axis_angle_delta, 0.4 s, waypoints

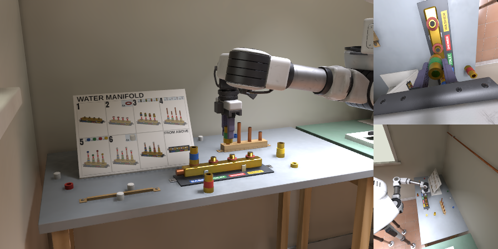R 659 38 959, 0 0 -100, -87 49 0, 30. Base. Camera -32 1021 1292, 65 -72 -24, -75 -66 -2

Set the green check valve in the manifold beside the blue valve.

position: 2.0 3.4 -1.3; rotation: 0.00 0.00 1.00 40.0; gripper: 0.0
base: 0.0 0.0 0.0
